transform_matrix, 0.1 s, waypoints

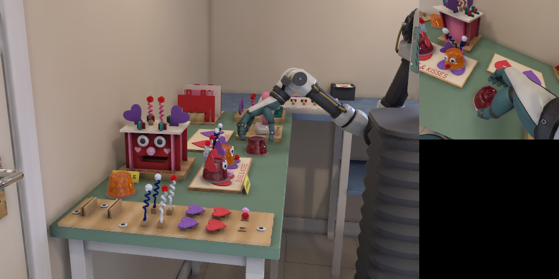R 481 -204 56, 1 35 -94, 100 0 0, 76, tips 15 1 124, 21 92 125, 4 92 125, -12 93 122, -27 93 108. Base. Camera 353 1205 434, 19 -95 -27, -98 -20 0
matrix: 0.002 1.000 0.005 0.481 0.938 -0.004 0.346 -0.204 0.346 0.004 -0.938 0.056; gripper: 0.076; thumb: 0.015 0.001 0.124; index: 0.021 0.092 0.125; middle: 0.004 0.092 0.125; ring: -0.012 0.093 0.122; little: -0.027 0.093 0.108
base: 0.000 0.000 0.000

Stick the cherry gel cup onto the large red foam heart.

matrix: 0.004 1.000 0.006 0.480 0.940 -0.006 0.341 -0.206 0.341 0.004 -0.940 0.033; thumb: 0.014 0.001 0.124; index: 0.021 0.091 0.125; ring: -0.012 0.091 0.121; little: -0.027 0.093 0.107
